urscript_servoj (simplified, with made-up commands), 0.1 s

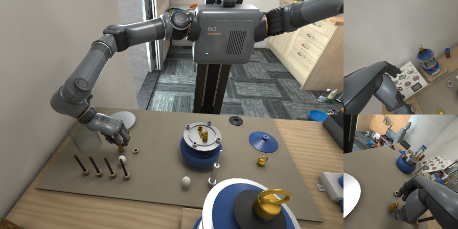R joints 52 77 -55 69 129 -80 -89, 560 -421 71, 1 3 -100, 7 100 3, 32, tips 16 23 123, 26 71 125, 6 71 125, -13 41 66. L joints 108 56 -57 66 -99 97 -148, 610 120 500, -1 0 -100, -100 0 1, 96, tips 17 13 122, 29 -106 123, 6 -107 125, -18 -107 121. Torso joints 651. Base. Camera 952 -176 562, -75 -7 -66, -8 100 -2
right: servoj([0.9114, 1.3390, -0.9547, 1.2102, 2.2500, -1.4041, -1.5481])
right: rq_move(171)
right: set_thumb([0.016, 0.023, 0.123])
right: set_index([0.026, 0.071, 0.125])
right: set_middle([0.006, 0.071, 0.125])
right: set_ring([-0.013, 0.041, 0.066])
left: servoj([1.8932, 0.9851, -0.9934, 1.1456, -1.7364, 1.6897, -2.5804])
left: rq_move(0)
left: set_thumb([0.017, 0.013, 0.122])
left: set_index([0.029, -0.106, 0.123])
left: set_middle([0.006, -0.107, 0.125])
left: set_ring([-0.018, -0.107, 0.121])
set_torso([0.651])
set_base([0.000, 0.000, 0.0000])

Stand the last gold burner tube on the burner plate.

right: servoj([0.8872, 1.3120, -0.9557, 1.1898, 2.2369, -1.3844, -1.5704])
right: rq_move(181)
right: set_thumb([0.017, 0.025, 0.123])
right: set_index([0.026, 0.069, 0.125])
right: set_middle([0.006, 0.069, 0.125])
left: servoj([1.8928, 0.9862, -0.9931, 1.1467, -1.7361, 1.6897, -2.5802])
set_base([0.000, 0.000, -0.0001])
